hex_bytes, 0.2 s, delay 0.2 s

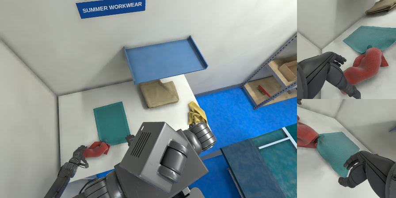R -81 1151 244, -12 99 4, -45 -9 89, 31, tips 13 17 104, 18 61 105, 4 61 105, -11 61 102, -23 63 92. L -362 1115 152, 14 99 3, 21 0 -98, 81, tips 13 11 103, 18 -89 104, 4 -89 106, -11 -87 103, -23 -83 88. Base. Camera 1214, 5 88 47, 100 -6 0

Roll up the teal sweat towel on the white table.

7BE8F079F8227FF80377780080080080080080080080080080080080080080080087D7087C18057E880051D8017AD8057FF86580580085E807802849807800800800800800800
